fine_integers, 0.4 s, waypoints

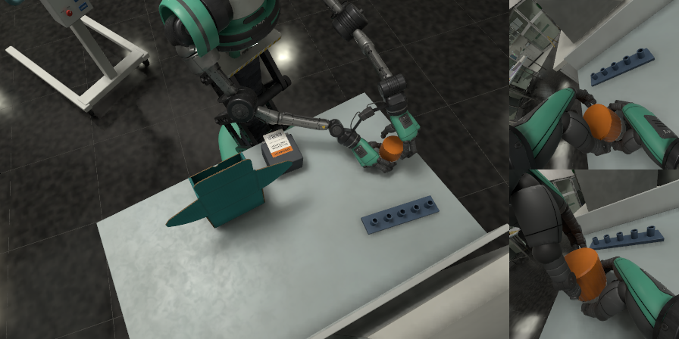R 642 94 25, 41 71 -57, 87 -50 0, 56, tips 15 12 125, 24 83 125, 6 84 125, -10 43 56, -22 42 51. L 646 93 103, -1 0 -100, -99 15 1, 80, tips 16 2 124, 23 -93 125, 7 -93 125, -10 -40 60, -21 -39 54. Base. Camera 798 -563 1099, -38 24 -89, 67 73 -9
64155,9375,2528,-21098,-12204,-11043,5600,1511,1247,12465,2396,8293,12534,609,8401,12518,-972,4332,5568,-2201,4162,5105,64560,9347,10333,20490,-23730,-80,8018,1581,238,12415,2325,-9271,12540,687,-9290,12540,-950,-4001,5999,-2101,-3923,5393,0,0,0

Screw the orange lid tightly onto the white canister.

64172,9370,2501,-21094,-12213,-11060,4152,1583,5051,11465,2190,6233,12248,539,6423,12105,-982,4355,5551,-2138,4076,5172,64584,9309,10334,27661,-14868,-133,7904,1524,91,12416,2320,-9336,12532,683,-9364,12534,-986,-3932,6418,-2061,-3877,5865,2,3,5
